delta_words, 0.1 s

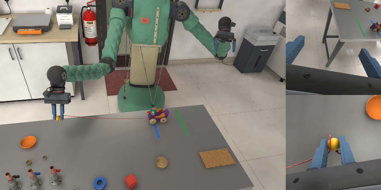R -355 786 727, 1 88 -47, -100 0 -2, 23. L 582 625 1260, -11 47 -88, -99 -5 10, 110. Camera 899, 5 64 76, 100 -7 0

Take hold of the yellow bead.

R left 42 up 6 near 10 cw 2 tipleft 1 close 23 L right 0 tipaway 0
